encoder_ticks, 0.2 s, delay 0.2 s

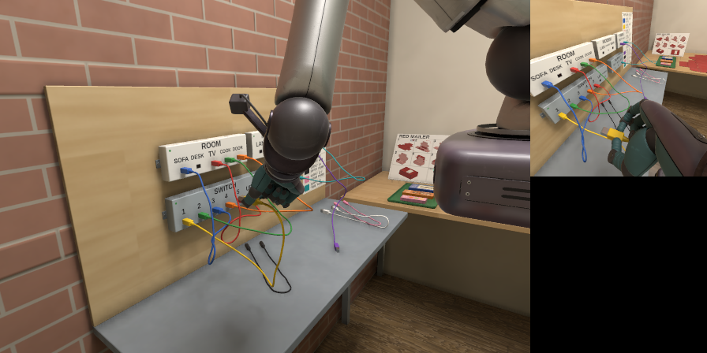R joints -21 47 29 122 89 -71 35, 445 155 1091, 62 11 -78, 16 -99 0, 3, tips 19 34 107, 18 59 109, 6 45 63, -10 43 56, -22 42 51. Torso joints 907. Base. Camera 80 569 1278, 61 -76 -24, -79 -62 -4
1808,2586,2379,3436,3055,1238,2450,3,19,34,107,18,59,109,6,45,63,-10,43,56,-22,42,51,907,0,0,2048

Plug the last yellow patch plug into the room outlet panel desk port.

1951,2480,2345,3398,3068,1319,2289,0,22,59,88,25,32,88,6,45,63,-11,42,56,-21,41,52,907,0,0,2048
